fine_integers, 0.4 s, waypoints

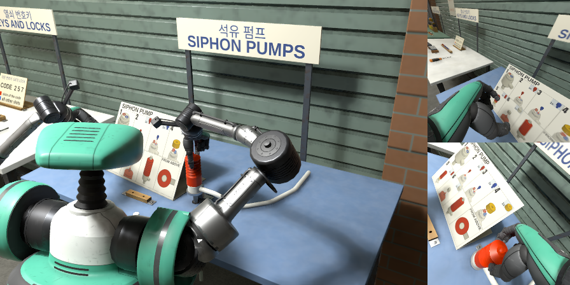R 550 -68 164, -1 1 -100, 98 22 -1, 43, tips 15 17 124, 24 75 125, 6 75 125, -10 41 58, -21 40 52. L 521 254 262, 50 -50 -71, -70 -71 0, 34, tips 15 -13 125, 15 -81 126, 6 -43 74, -10 -40 66, -21 -39 59. Base. Camera -512 -525 786, 85 30 -44, 32 -95 -4
54978,-6791,16374,-19571,-24414,38,4310,1484,1688,12422,2375,7486,12522,630,7509,12530,-1001,4063,5776,-2117,4009,5221,52071,25431,26211,24639,-10102,10178,3371,1525,-1328,12467,1537,-8075,12582,623,-4324,7426,-957,-4025,6556,-2134,-3934,5932,0,0,0

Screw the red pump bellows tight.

54969,-6838,16374,-28353,-13436,54,2821,1764,3450,12114,2266,6556,12349,578,6540,12269,-990,4188,5647,-2113,4107,5130,52045,25480,26192,24635,-10100,10182,3403,1535,-1337,12469,1539,-8093,12583,624,-4325,7437,-960,-4031,6505,-2078,-3887,5972,-13,-5,3
